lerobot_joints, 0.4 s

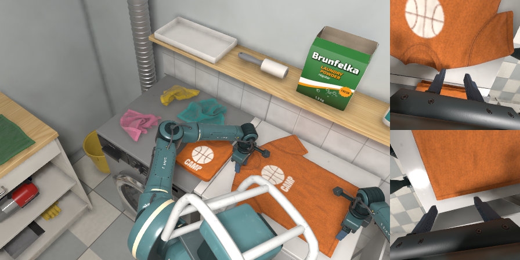R joints 97 41 -106 86 -84 79 -44, 524 -226 964, 0 0 -100, 100 -4 0, 87. L joints 95 35 -108 80 -83 76 -50, 540 211 943, 0 0 -100, -100 4 0, 44. Torso joints 428. Base. Camera -173 -65 1998, 54 39 -75, 60 -80 1
{"right_j1.pos": 96.7, "right_j2.pos": 40.5, "right_j3.pos": -105.6, "right_j4.pos": 85.8, "right_j5.pos": -84.3, "right_j6.pos": 79.2, "right_j7.pos": -43.7, "right_grip.pos": 79, "left_j1.pos": 95.2, "left_j2.pos": 35.5, "left_j3.pos": -107.9, "left_j4.pos": 79.5, "left_j5.pos": -82.8, "left_j6.pos": 76.3, "left_j7.pos": -49.8, "left_grip.pos": 40, "t1.pos": 428.0, "forward.pos": 0.0, "left.pos": 0.0, "turn_left.pos": 0.0}

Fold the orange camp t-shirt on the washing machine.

{"right_j1.pos": 92.5, "right_j2.pos": 39.0, "right_j3.pos": -106.4, "right_j4.pos": 82.9, "right_j5.pos": -86.4, "right_j6.pos": 75.5, "right_j7.pos": -44.5, "right_grip.pos": 40, "left_j1.pos": 91.8, "left_j2.pos": 34.2, "left_j3.pos": -108.5, "left_j4.pos": 76.7, "left_j5.pos": -84.2, "left_j6.pos": 73.5, "left_j7.pos": -50.9, "left_grip.pos": 40, "t1.pos": 428.0, "forward.pos": 0.0, "left.pos": 0.2, "turn_left.pos": 0.0}
